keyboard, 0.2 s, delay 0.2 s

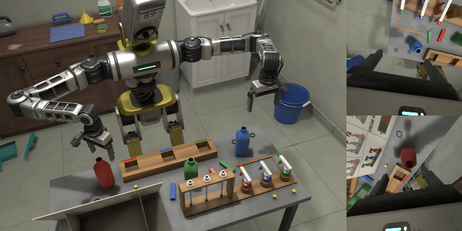R -339 901 797, 1 100 0, -87 1 49, 87. L 315 819 949, -1 100 0, -95 -1 -30, 110. Base. Camera 1101, -4 67 74, 100 6 0

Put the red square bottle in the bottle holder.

R> a4 f2 e1
